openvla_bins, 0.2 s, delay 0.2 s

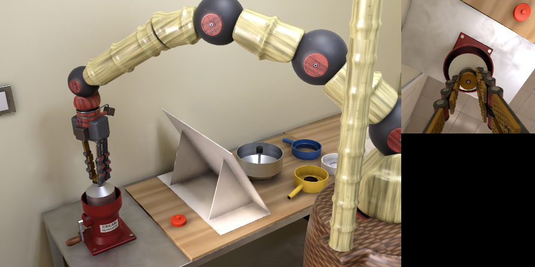R -294 115 1310, 3 90 43, 89 17 -43, 28. Camera 1656, -3 -90 -43

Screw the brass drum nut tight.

128 128 128 131 206 164 33
